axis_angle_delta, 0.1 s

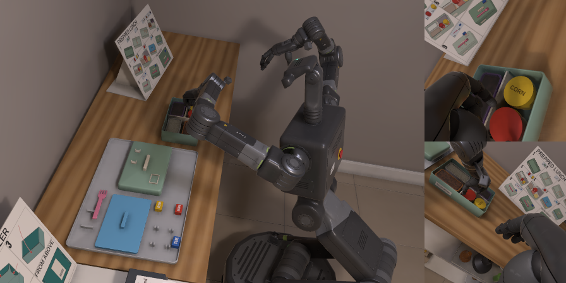R 311 -274 282, 0 -1 -100, 94 34 0, 96, tips 15 -12 123, 21 106 124, 4 106 125, -13 107 122, -28 104 102. L 575 -93 69, 0 0 -100, -93 36 0, 35, tips 16 -13 124, 15 -81 125, 6 -45 62, -10 -42 56, -22 -42 51. Base. Camera -129 1528 1321, 27 -73 -62, -89 -44 12

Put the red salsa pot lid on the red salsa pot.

right position: 0.0 0.0 0.0; thumb: 0.0 0.0 0.0
left position: 1.2 -0.5 1.0; rotation: -0.32 -0.95 0.00 3.0; gripper: 3.5; thumb: 0.0 0.0 0.0; index: 0.0 0.0 0.0; middle: 0.0 0.1 0.4; ring: 0.0 0.1 0.2; little: 0.0 0.1 0.1
base: 0.0 0.0 0.0
